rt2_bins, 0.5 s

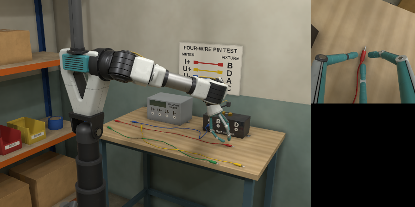R 573 -458 41, 0 -47 -88, -98 17 -10, 28, tips 0 -21 199, 17 10 199, -17 10 200. Base. Camera -990 -990 716, 81 51 -28, 53 -85 0

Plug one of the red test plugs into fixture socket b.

0 127 128 108 128 127 130 227 128 131 128 125 126 128 132 126 128 128 128 128
